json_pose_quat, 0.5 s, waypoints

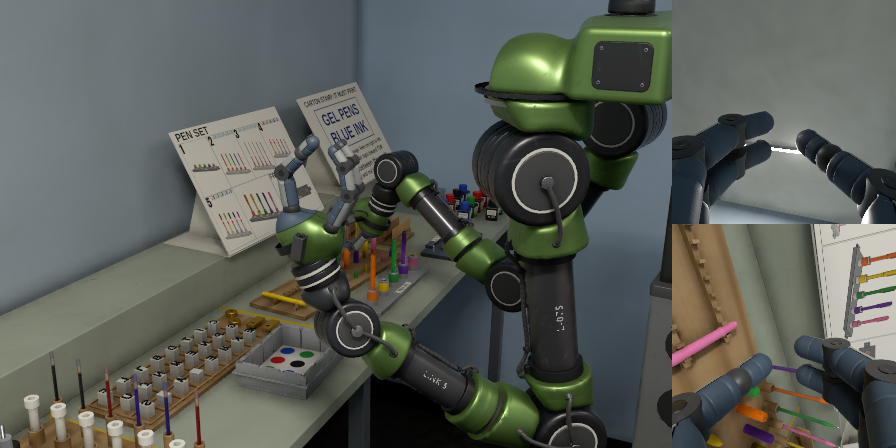R 698 -254 991, 87 -1 -50, 49 -8 87, 16, tips 0 -17 145, 12 16 146, -12 16 146. L 276 386 1348, -22 2 98, 95 23 21, 16, tips 0 17 145, 12 -16 146, -12 -16 147. Base. Camera -247 1141 1545, 53 -79 -30, -83 -56 0
{"right": {"position": [0.698, -0.254, 0.991], "rotation": [0.344, 0.639, 0.584, 0.365], "gripper": 0.016, "thumb": [0.000, -0.017, 0.145], "index": [0.012, 0.016, 0.146], "middle": [-0.012, 0.016, 0.146]}, "left": {"position": [0.276, 0.386, 1.348], "rotation": [0.778, 0.061, -0.093, -0.618], "gripper": 0.016, "thumb": [0.000, 0.017, 0.145], "index": [0.012, -0.016, 0.146], "middle": [-0.012, -0.016, 0.147]}, "base": [0.000, 0.000, 0.000]}

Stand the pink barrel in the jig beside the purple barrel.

{"right": {"position": [0.719, -0.254, 0.954], "rotation": [0.112, 0.953, 0.165, 0.227]}, "left": {"position": [0.277, 0.387, 1.348], "rotation": [0.778, 0.061, -0.094, -0.618]}}
